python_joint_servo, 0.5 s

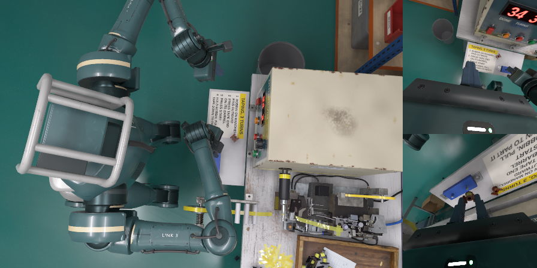R joints 97 6 -103 112 -103 90 -48, 364 14 798, 30 -14 -94, 41 91 0, 23. L joints 94 70 -65 139 88 -96 62, 368 240 959, 45 -4 -89, -9 -100 0, 0. Torso joints 256. Base. Camera 315 -126 2012, 0 16 -99, 100 -1 0
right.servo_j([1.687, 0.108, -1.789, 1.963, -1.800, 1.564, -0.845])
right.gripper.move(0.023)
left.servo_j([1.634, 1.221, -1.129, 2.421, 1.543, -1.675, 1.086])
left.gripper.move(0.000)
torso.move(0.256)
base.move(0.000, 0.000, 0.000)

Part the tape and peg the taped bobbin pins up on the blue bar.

right.servo_j([1.668, 0.110, -1.809, 1.960, -1.825, 1.546, -0.842])
right.gripper.move(0.016)
